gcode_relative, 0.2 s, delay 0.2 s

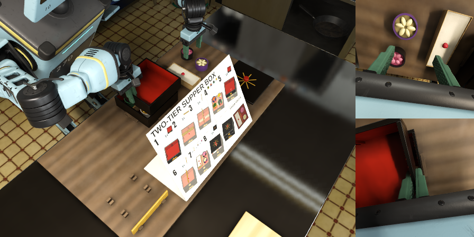R 420 -43 117, 18 -2 -98, -18 -98 -1, 6. L 493 299 117, -1 1 -100, -18 -98 -1, 76. Base. Camera 916 -600 1000, -28 51 -81, 88 48 0

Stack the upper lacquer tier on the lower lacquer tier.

T1 G91 G1 X-1.0 Y-2.7 Z-5.1 A0.0 B0.0 C0.0 S0.0
